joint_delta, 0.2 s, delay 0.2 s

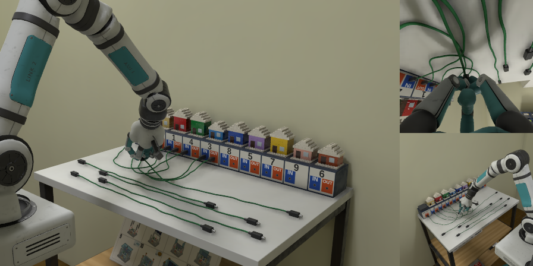R joints -2 20 115 48 39 -135, 591 140 54, 24 48 -85, -23 87 43, 17, tips 0 14 126, -14 8 108, 8 6 142, 15 -19 82, -10 -6 142. Torso joints 541. Base. Camera -357 -831 504, 76 60 -27, 62 -78 2

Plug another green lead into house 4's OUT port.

R477523469476345781506t500514476i494498486m485488486r497502511l518510486 B500500500
